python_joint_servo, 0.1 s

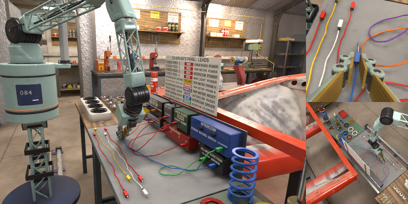R joints -37 71 98 -152 -47 8, 434 447 30, -61 -3 -79, -5 100 0, 13. Torso joints 318. Camera 1513 123 483, -88 42 -23, 42 91 1
arm.servo_j([-0.642, 1.246, 1.703, -2.658, -0.828, 0.144])
arm.gripper.move(0.013)
torso.move(0.318)

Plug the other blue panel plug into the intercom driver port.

arm.servo_j([-0.634, 1.225, 1.714, -2.647, -0.836, 0.155])
arm.gripper.move(0.000)
